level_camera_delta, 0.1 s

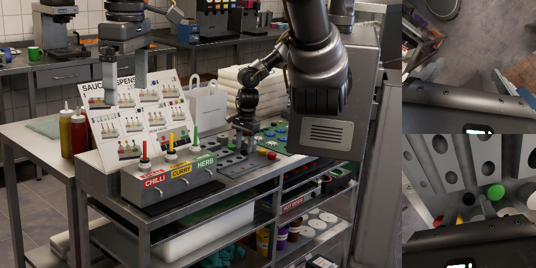R 199 713 1806, 0 100 0, -69 0 72, 48. L -123 223 825, 0 100 0, -30 0 -95, 110. Base. Camera 746, 1 34 94, 100 -3 0

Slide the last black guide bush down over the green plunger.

R501511500 L500500500 B500500500
